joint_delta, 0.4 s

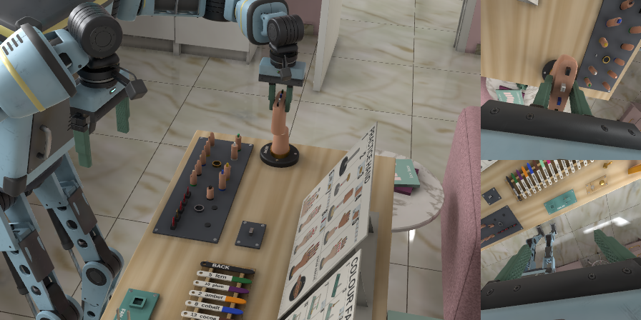R joints 125 59 -78 106 -70 115 -128, 401 -321 429, 0 0 -100, 0 -100 0, 110. L joints 86 53 -68 96 80 -98 -39, 496 327 194, 0 -1 -100, -98 -19 0, 29. Torso joints 488. Base. Camera 1004 -1190 1100, -31 77 -56, 92 39 3

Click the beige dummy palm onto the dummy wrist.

R500500500499500500499500 L489570519490511504422471 B500500500
